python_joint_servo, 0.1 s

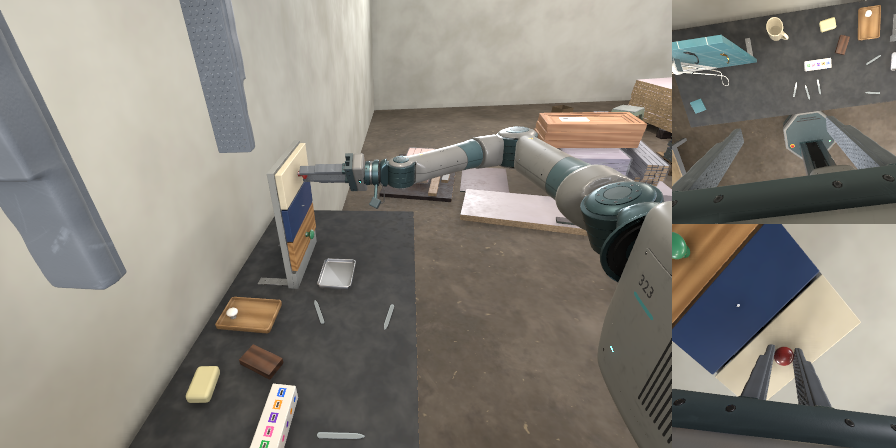R joints 65 85 -68 114 -6 -30 145, 708 -533 309, 100 -1 -1, 1 62 79, 29. L joints 154 10 -141 47 -26 115 -158, 561 199 625, 0 0 -100, 0 -100 0, 128. Torso joints 609. Base. Camera 449 355 691, 18 -84 -51, -98 -16 -8
right.servo_j([1.139, 1.483, -1.191, 1.995, -0.098, -0.516, 2.525])
right.gripper.move(0.029)
left.servo_j([2.688, 0.183, -2.456, 0.827, -0.462, 2.007, -2.760])
left.gripper.move(0.128)
torso.move(0.609)
base.move(0.000, 0.000, 0.000)

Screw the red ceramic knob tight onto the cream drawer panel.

right.servo_j([1.141, 1.484, -1.193, 1.997, -0.096, -0.517, 2.505])
right.gripper.move(0.043)
left.servo_j([2.689, 0.183, -2.456, 0.828, -0.462, 2.007, -2.760])
